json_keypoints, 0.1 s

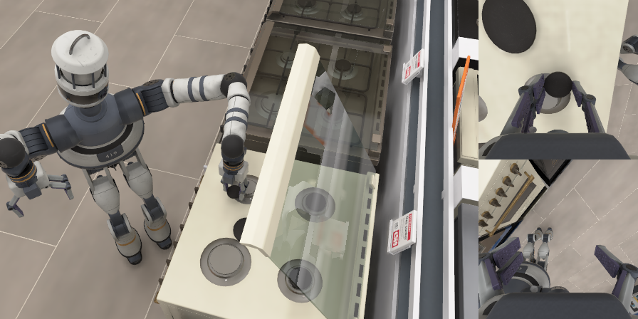R 345 -220 272, 0 0 -100, 0 -100 0, 120. L 439 307 55, 1 0 -100, -79 -62 0, 49. Camera 1131 -53 1303, -51 28 -81, 49 87 -1
{"right": {"points": [344.5, -220.4, 391.9, 344.5, -150.3, 272.0, 344.5, -290.3, 271.9]}, "left": {"points": [438.2, 306.7, 175.4, 411.8, 285.1, 55.2, 466.3, 328.0, 55.5]}}

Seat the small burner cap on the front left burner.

{"right": {"points": [344.5, -220.2, 392.0, 344.5, -150.2, 272.0, 344.5, -290.2, 272.0]}, "left": {"points": [433.7, 343.5, 175.4, 410.7, 325.5, 55.2, 457.7, 362.5, 55.5]}}
